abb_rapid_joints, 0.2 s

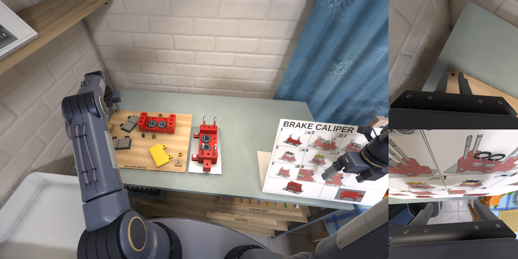R joints -24 20 -62 102 1 56 -42, 382 -418 962, 0 0 -100, 12 -99 0, 100. L joints 25 58 -20 39 2 56 -7, 628 575 864, 26 14 -96, 47 -88 0, 24. Torso joints 492. Base. Head 12 50. Camera 48 16 1501, 62 13 -77, 20 -98 0
T_ROB_R: MoveAbsJ [-23.5,20.1,-61.5,101.6,1.4,56.4,-42.2], vmax, fine, tool0;
T_ROB_R: g_MoveTo 99.9;
T_ROB_L: MoveAbsJ [24.9,58.0,-19.6,38.9,1.9,55.9,-6.7], vmax, fine, tool0;
T_ROB_L: g_MoveTo 24.4;
Set_torso [492.1];
Set_base [0.0,0.0,0.0];
Set_head [11.6,50.3];

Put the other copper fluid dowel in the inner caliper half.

T_ROB_L: MoveAbsJ [25.3,58.9,-19.4,39.6,2.0,54.2,-6.8], vmax, fine, tool0;
